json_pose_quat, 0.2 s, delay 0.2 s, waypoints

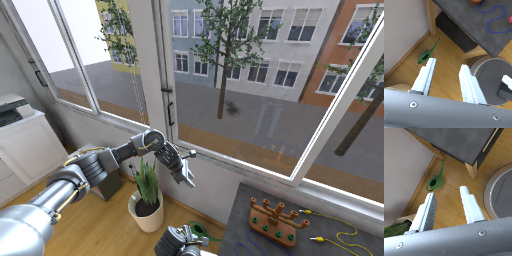R 379 62 154, 37 -33 -87, -85 -49 -17, 38. L 578 131 283, 14 -46 -87, -96 -28 0, 38. Base. Camera 137 22 898, 80 19 -57, 24 -97 0
{"right": {"position": [0.379, 0.062, 0.154], "rotation": [0.048, 0.828, -0.500, 0.250], "gripper": 0.038}, "left": {"position": [0.578, 0.131, 0.283], "rotation": [0.149, 0.776, -0.580, 0.200], "gripper": 0.038}, "base": [0.000, 0.000, 0.000]}

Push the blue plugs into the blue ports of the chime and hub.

{"right": {"position": [0.378, 0.062, 0.155], "rotation": [0.046, 0.830, -0.497, 0.250]}, "left": {"position": [0.577, 0.132, 0.283], "rotation": [0.147, 0.778, -0.577, 0.201]}, "base": [0.010, -0.001, -0.254]}
